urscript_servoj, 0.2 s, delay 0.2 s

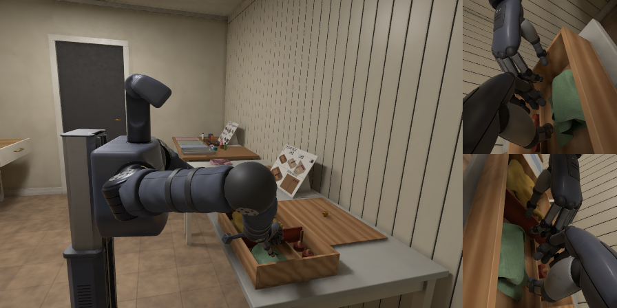R joints 111 39 -140 122 159 18 -89, 487 -57 100, 45 18 -88, 17 94 28, 30, tips 15 25 124, 21 69 125, 5 71 125, -12 69 121, -28 71 109. L joints 42 42 -59 129 33 -59 1, 471 43 100, 47 -2 -88, -34 92 -21, 30, tips 15 -25 124, 21 -68 125, 4 -72 126, -13 -69 122, -28 -71 109. Torso joints 662. Base. Camera 223 -880 605, 13 97 -21, 99 -13 4
servoj([1.9459, 0.6790, -2.4484, 2.1298, 2.7672, 0.3128, -1.5471]) # right
rq_move(176) # right
set_thumb([0.015, 0.025, 0.124]) # right
set_index([0.021, 0.069, 0.125]) # right
set_middle([0.005, 0.071, 0.125]) # right
set_ring([-0.012, 0.069, 0.121]) # right
set_little([-0.028, 0.071, 0.109]) # right
servoj([0.7330, 0.7245, -1.0287, 2.2441, 0.5753, -1.0237, 0.0161]) # left
rq_move(174) # left
set_thumb([0.015, -0.025, 0.124]) # left
set_index([0.021, -0.068, 0.125]) # left
set_middle([0.004, -0.072, 0.126]) # left
set_ring([-0.013, -0.069, 0.122]) # left
set_little([-0.028, -0.071, 0.109]) # left
set_torso([0.662])
set_base([0.000, 0.000, 0.0000])

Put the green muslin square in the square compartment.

servoj([2.1560, 0.7115, -2.5559, 2.1588, 2.8129, 0.1983, -1.3880]) # right
rq_move(179) # right
set_middle([0.005, 0.069, 0.125]) # right
set_ring([-0.013, 0.069, 0.122]) # right
servoj([0.7686, 0.7919, -0.9192, 2.3293, 0.7032, -1.1362, 0.1592]) # left
rq_move(180) # left
set_middle([0.004, -0.069, 0.126]) # left
set_little([-0.028, -0.070, 0.110]) # left
set_base([0.000, 0.000, -0.0001])
